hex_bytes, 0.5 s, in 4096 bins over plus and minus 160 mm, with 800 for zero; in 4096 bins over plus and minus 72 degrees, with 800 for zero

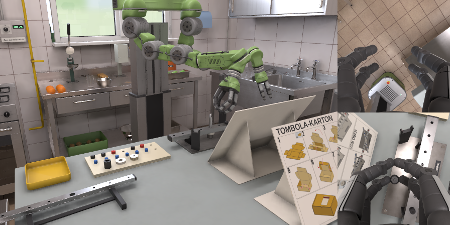R 232 373 1197, -37 86 -35, -68 1 74, 0, tips 18 -6 146, 18 7 146, -18 17 147, -18 -14 146. L 572 415 1593, 33 94 -6, -18 0 -98, 57, tips 18 37 146, 18 -36 147, -18 -36 147, -18 37 147. Base. Camera 554, 0 31 95, 100 1 0

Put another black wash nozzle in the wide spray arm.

35EAA48987D77FC846FFF8008008008008008008008008008008008008008008008008008008B0800800800800800800800800800800800800800800800
